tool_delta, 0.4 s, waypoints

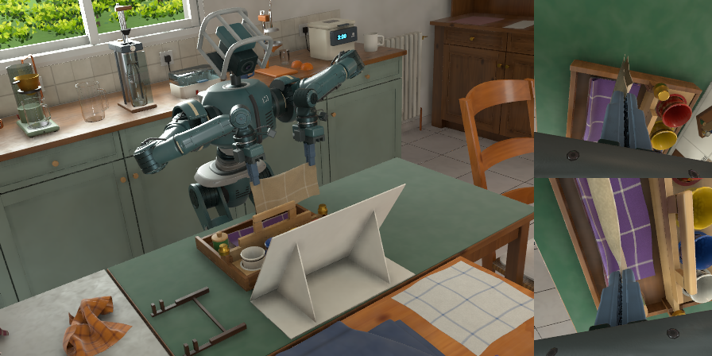R -99 696 1548, 11 99 -5, 55 -10 -83, 2. L 80 696 1665, 1 99 -11, 56 -10 -82, 2. Base. Camera 901, -4 41 91, 100 9 0

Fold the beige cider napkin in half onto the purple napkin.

R471512505492500500498 L472512508492500501499 B500500500
